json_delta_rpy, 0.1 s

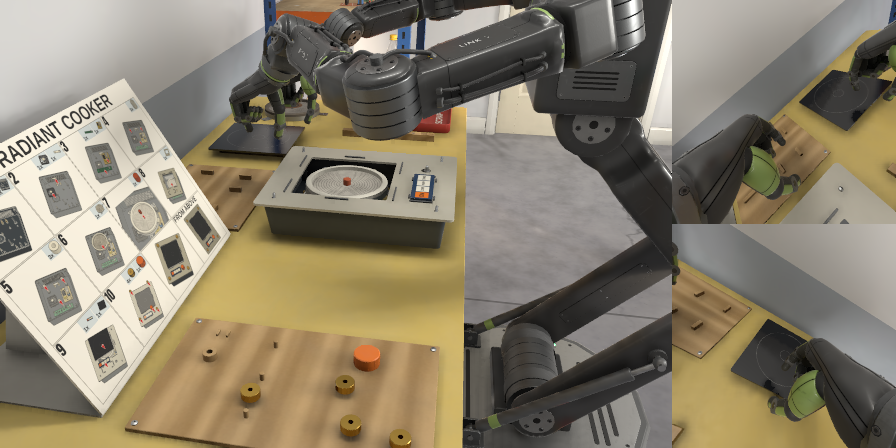R 572 -171 68, 0 19 -98, 100 0 0, 28, tips 15 16 124, 15 76 125, 6 43 73, -10 40 66, -21 39 59. L 576 50 117, -2 -16 -99, -95 32 -3, 32, tips 15 -14 124, 15 -79 125, 6 -43 74, -10 -40 66, -22 -39 60. Base. Camera 231 1111 506, 17 -87 -47, -98 -19 0

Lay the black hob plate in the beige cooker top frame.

{"right": {"position": {"x": 12.2, "y": -15.2, "z": -2.8}, "grip": 0.33}, "left": {"position": {"x": 13.5, "y": -17.8, "z": -5.8}, "rotation": {"roll": -1.0, "pitch": 0.6, "yaw": 2.7}}}
